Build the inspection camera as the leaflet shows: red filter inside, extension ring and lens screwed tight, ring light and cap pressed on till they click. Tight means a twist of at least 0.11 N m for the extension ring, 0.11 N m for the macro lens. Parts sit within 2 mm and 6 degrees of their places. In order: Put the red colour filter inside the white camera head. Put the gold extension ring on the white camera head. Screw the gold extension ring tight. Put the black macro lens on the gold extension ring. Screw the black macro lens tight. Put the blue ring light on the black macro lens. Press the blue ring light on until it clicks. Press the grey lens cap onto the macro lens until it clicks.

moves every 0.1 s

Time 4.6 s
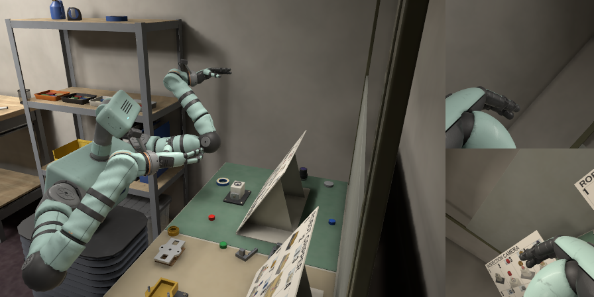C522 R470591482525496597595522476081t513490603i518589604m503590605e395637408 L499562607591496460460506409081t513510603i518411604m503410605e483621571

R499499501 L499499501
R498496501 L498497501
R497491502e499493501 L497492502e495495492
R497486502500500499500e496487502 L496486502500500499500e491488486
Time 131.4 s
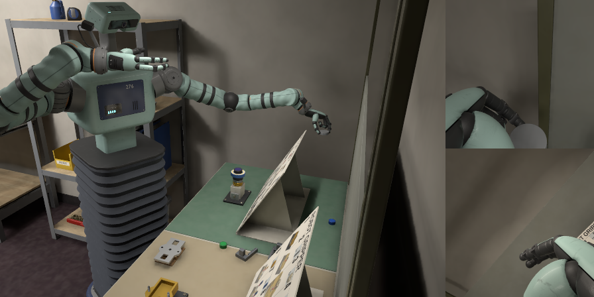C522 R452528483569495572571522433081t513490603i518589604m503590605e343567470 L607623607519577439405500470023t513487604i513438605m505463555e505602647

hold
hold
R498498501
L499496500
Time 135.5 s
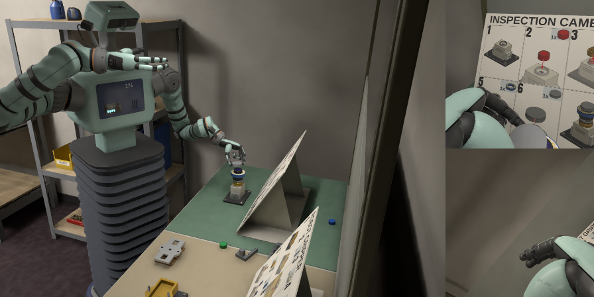C522 R452528483569495572571522433081t513490603i518589604m503590605e343567470 L512644569517570430403498475023t513487605i513439605m505463555e450641656

L502503494496500500500i500506499
L501503497
L500502499
L500501499
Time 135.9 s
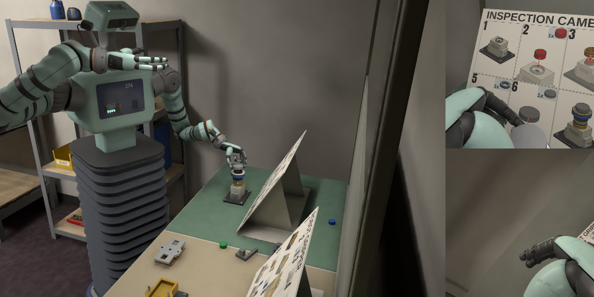C522 R452528483569495572571522433081t513490603i518589604m503590605e343567471 L513646567517567428403497475023t513487605i512439605m505463555e449641655

L500501499
L500500499503500500500e505500497
L500500499506500501500e508501493
L500500500508500502500
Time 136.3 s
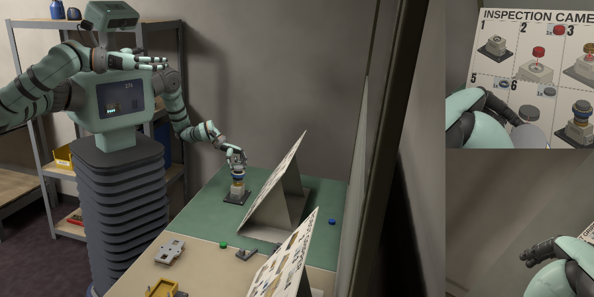C522 R452528483569495572571522433081t513490603i518589604m503590605e343567471 L513647566516570431403498475023t513487605i512439605m505463555e451641653

L499501500509500503500
L499500500508500503500
L500500500506500502500
hold
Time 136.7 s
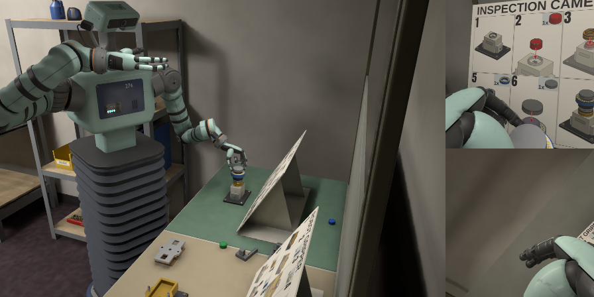C522 R452528483569495572571522433081t513490603i518589604m503590605e343567471 L513648566513578439403497475023t513487604i512439605m505463555e453643648

hold
hold
Lt501490498i502511498
Lt501484497i503516496
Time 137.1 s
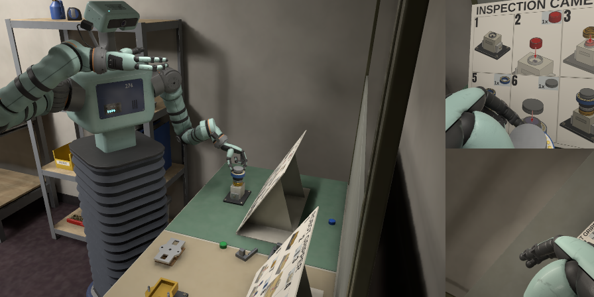C522 R452528483569495572571522433081t513490603i518589604m503590605e343567471 L513648566513579440403497475023t513486604i513439605m505463555e453643648

L499500501i502516496m500499499
L499502501t501484497m500499498
L500503501
L500503501t501482497i502517496
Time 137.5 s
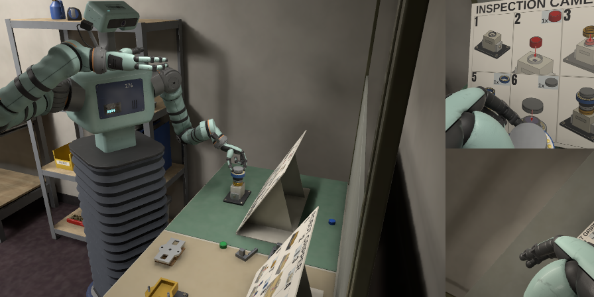C522 R451528483569495572571522433081t513490603i518589604m503590605e343567471 L513649566513578440403497475023t514486604i513440605m505462553e453643648

L500503501t500479496i502520495
Lt500476494i503523493
L500502501t500477494i503522493
L500500501t500479495i503521494
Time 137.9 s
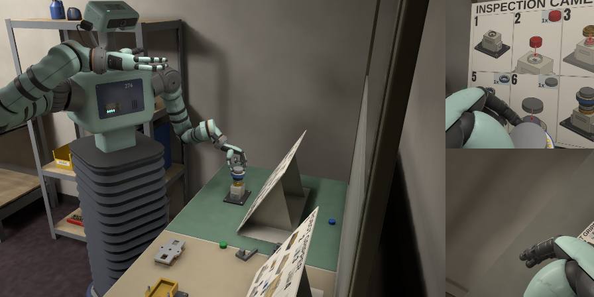C522 R451528483569495572571522433081t513490603i518589604m503590605e343567470 L513649566513578440403497475022t514485604i513440605m505462553e453643648

L500498501t500480496i503519495
L500497501t499483497i502517496
L500496501t499487498i502513497
L500496501t499492499i500509498
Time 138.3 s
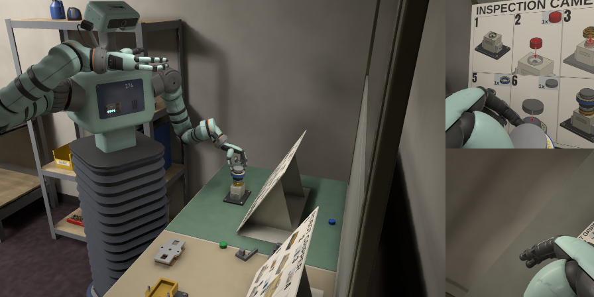C522 R452528483569495572571522433081t513490603i518589604m503590605e343567470 L513648566513579440403497475023t513486605i513440605m505462553e453643648

L499497501t500496500i500504500
L499497501m500501502
Lm500501503
Li501505499
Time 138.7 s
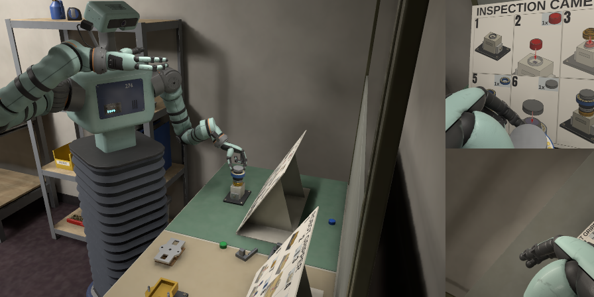C522 R451528483569495572571522433081t513490603i518589604m503590605e343567471 L513648566513579440403497475024t513487605i513439606m505463555e453643647

hold
L500498501t500496499i500503499m500500502
L499496501t500495499i500504499
L499493501t501495499
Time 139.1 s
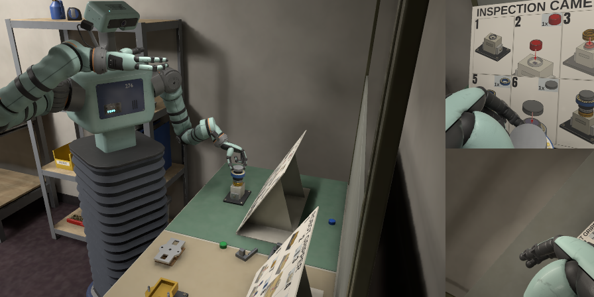C522 R452528483569495572571522433081t513490603i518589604m503590605e343567471 L513647566513579440403497475023t513487604i512438605m505463557e453643647

L500492501t501492499i501508499
L500494501t501490499i501510498m500500498e504499499
Lt501489499i502511498
Lt500490499i501510498m500500498
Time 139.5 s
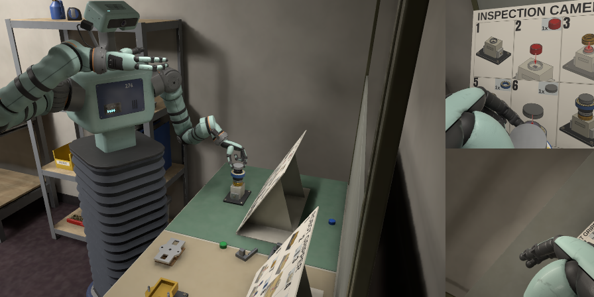C522 R452528483569495572571522433081t513490603i518589604m503590605e343567471 L513645566513579440403497475023t513486605i513439605m505463556e454643646

Li501509498m500500498
Lt501492499m500500498
L499499501t501493499i501508499m500499498
L499501501i501507499
L499503501
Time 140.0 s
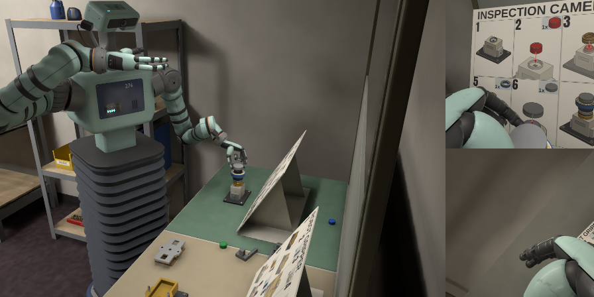C522 R452528483569495572571522433081t513490603i518589604m503590605e343567471 L513646566513579440403497475023t514487605i513439605m505462553e454643647

L499503501t500493499m500500501
L499502501
L500502501
L500502501
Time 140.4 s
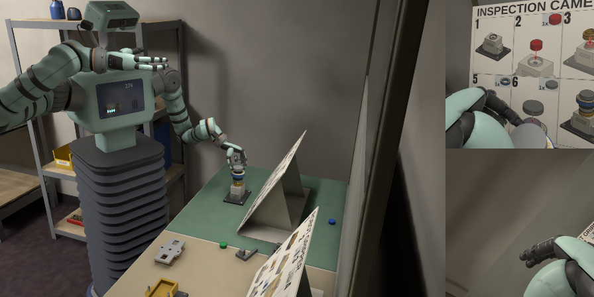C522 R452528483569495572571522433081t513490603i518589604m503590605e343567471 L513647566513579440403497475023t513487604i513439605m505462554e453643648

L499502501
L499501501
hold
hold
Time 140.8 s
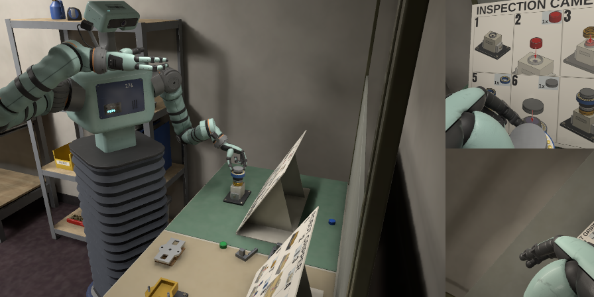C522 R452528483569495572571522433081t513490603i518589604m503590605e343567471 L513648566513579440403497475023t514487604i513439605m505462554e453643648

L499499501
hold
Lt500487498i501513497
Lt501481496i502518495
L500500501i502519495m500500499
L500502501t501481496
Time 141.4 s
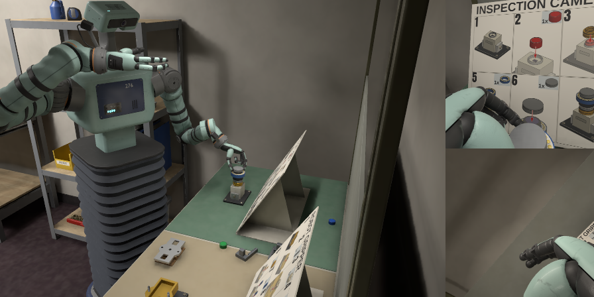C522 R452528483569495572571522433081t513490603i518589604m503590605e343567471 L513648566513579440403497475022t514486604i512440605m505462554e453643648

L499503501
L499504501t501478495i503521493
L500505501t501476494i504524492
L500506501t500473493i504527491
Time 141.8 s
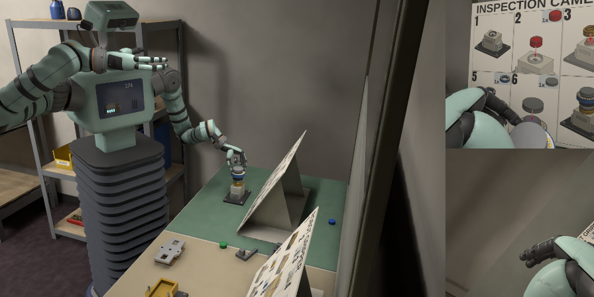C522 R451528483569495572571522433081t513490603i518589604m503590605e343567471 L513649566514578439403498475022t515486604i513440605m505462553e453643649

L500507500t500468490i504530488
Lt500464487i504534485
Lt501465488i504532487
Lt501467489i503531488
Lt501470490i503529489
L500504500t500484497i501515496
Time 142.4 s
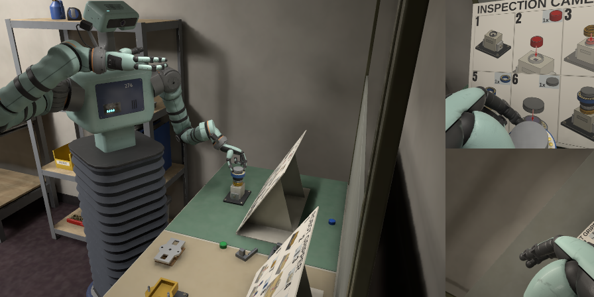C522 R451528483569495572571522433081t513490603i518589604m503590605e343567470 L513650566514578439403498475021t516485604i514440605m505462553e452643649

L500501500t499500500i499500500
L500498500
L500496500i500501500
L499495500t498495500i499500500m500501509
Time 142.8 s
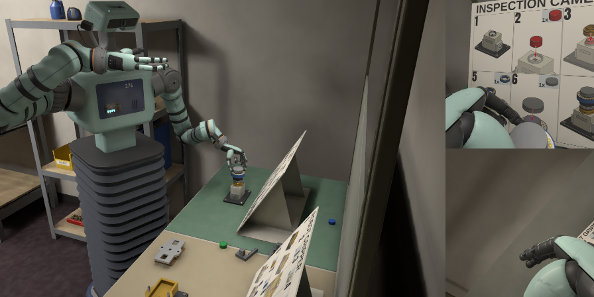C522 R452528483569495572571522433081t513490603i518589604m503590605e343567470 L513649566513579440403497475025t514487605i514438605m505462553e452643648

L499494501t499487498i500508499m500501508
Lt501477495i501518495m500501504
Lt503470491i503526491m500500497
Lt503474493i503522493m500500497
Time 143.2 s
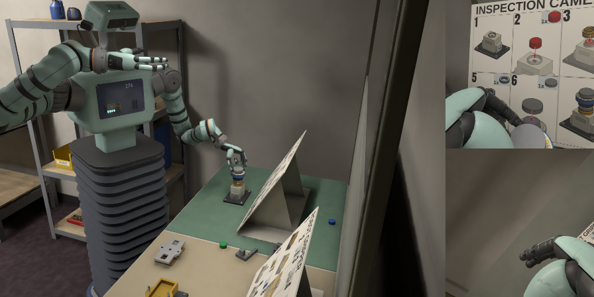C522 R452528483569495572571522433081t513490603i518589604m503590605e343567471 L513648566513579440403497475021t513485605i512439605m506464559e452643647

Lt502479495i503517496m500500497
Lt502484497i503513498m500500497
Lt501491499i501507499m500500499
Lt500499500i499501500m500500501
Lt500501500i499500500m500500502
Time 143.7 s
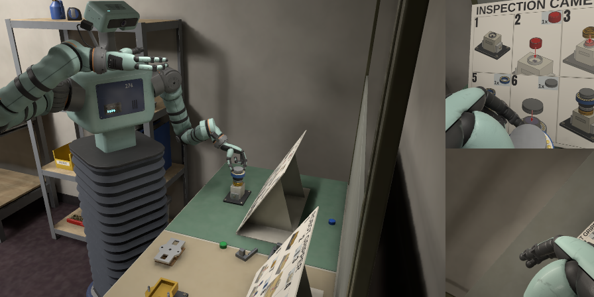C522 R452528483569495572571522433081t513490603i518589604m503590605e343567471 L513648566513579440403497475024t513487605i512437605m506464556e452643647

Lt500501500i500499500
Lt500501500i500498500
Lt500502500i500498500
Lt500503499i500496499m500500502
Li501496500m500500503
Lt500501500m500500504
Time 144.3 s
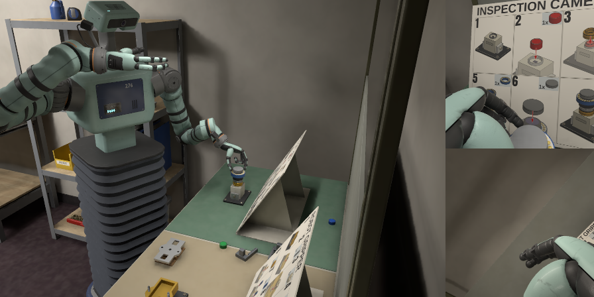C522 R452528483569495572571522433081t513490603i518589604m503590605e343567471 L513648566513579440403497475029t513490604i512433605m506464559e452643647

hold
L500495505t500504500i500495500e503498504
L500488512t500509500i500490500m500500501e504497508
L504482521t500514500i500485500
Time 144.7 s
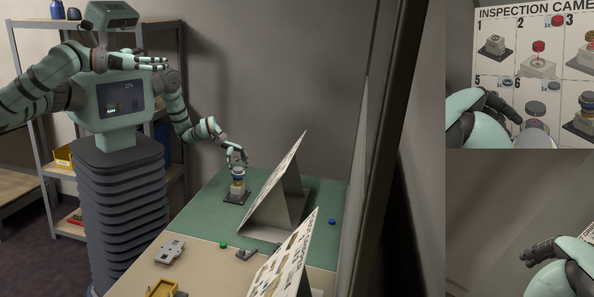C522 R452528483569495572571522433081t513490603i518589604m503590605e343567471 L513646568513579440403497475036t513494605i512427605m506464562e453642649

L510479530t500516499i500484499
L514479534
L515481534e508487525
L514483530t500502499
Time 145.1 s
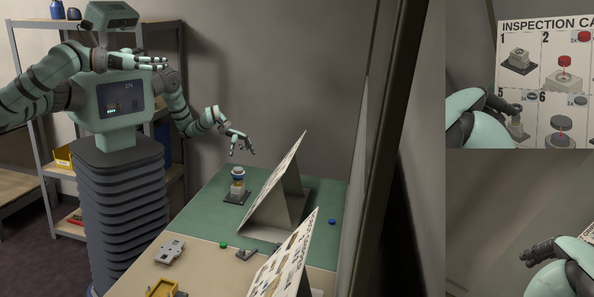C522 R451528483569495572571522433081t513490603i518589604m503590605e343567471 L519637582513579440403497475059t513510604i512413604m506464562e456638659

L511486523
L506491515
hold
hold
